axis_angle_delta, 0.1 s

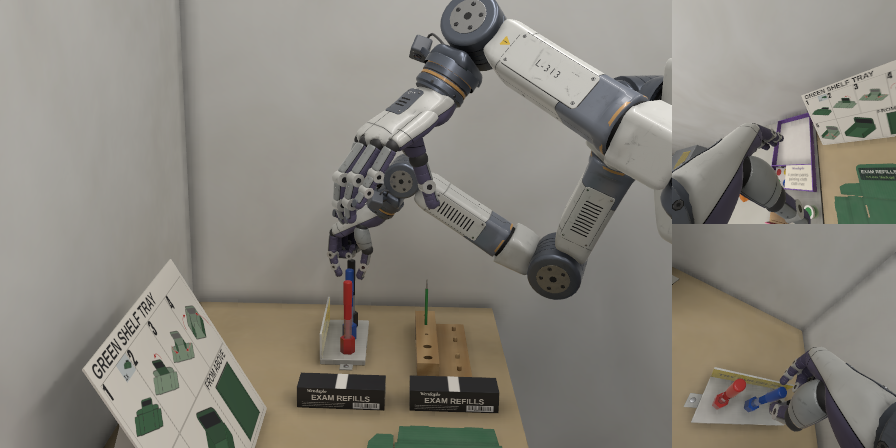R 401 -613 153, 0 0 -100, 67 -74 0, 16, tips 15 25 125, 16 69 126, 6 43 74, -10 40 66, -22 39 59. L 625 -8 452, 0 0 -100, -100 0 0, 96, tips 15 12 123, 21 -106 124, 4 -106 125, -13 -107 122, -28 -104 102. Base. Camera 1090 915 718, -38 -88 -27, -92 40 0

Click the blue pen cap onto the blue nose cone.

right position: 0.0 0.0 1.7; gripper: 1.6; thumb: 0.0 0.0 0.0; index: -0.1 0.0 0.0; middle: 0.0 0.0 0.0; ring: 0.0 0.0 -0.1
base: 0.0 0.0 0.0
